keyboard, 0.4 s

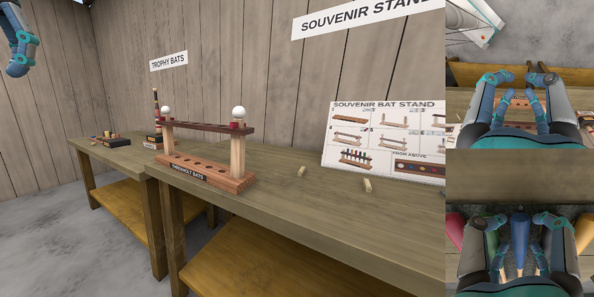R 691 206 286, -7 100 -7, 16 -6 -99, 59, tips 0 -36 123, 36 0 123, 0 36 123, -36 0 123. L -307 -53 237, 0 100 3, -98 1 -22, 28, tips 0 20 123, 21 0 123, 0 -21 123, -21 0 123. Base. Head -12 15. Camera 236, 0 26 97, 100 0 0

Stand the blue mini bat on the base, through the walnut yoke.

R> x14 thumb 0 7 0 index -6 0 0 middle 0 -5 0 ring 5 0 0
